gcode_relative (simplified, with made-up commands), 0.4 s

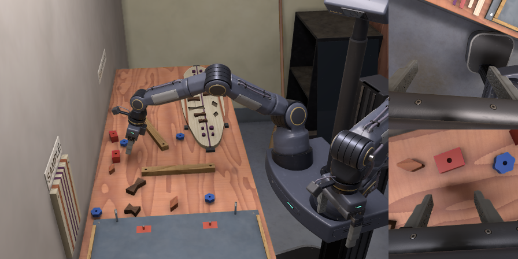R 651 -410 70, 25 -11 -96, -40 -92 0, 65. L 299 434 309, 0 0 -100, 0 -100 0, 110. Base. Camera 852 1043 1080, -26 -80 -54, -95 32 -2

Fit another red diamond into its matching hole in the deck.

T1 G91 G1 X68.0 Y37.5 Z-6.4 A-0.9 B-2.6 C-3.7 S64.6
T2 G91 G1 X-0.1 Y0.4 Z-0.1
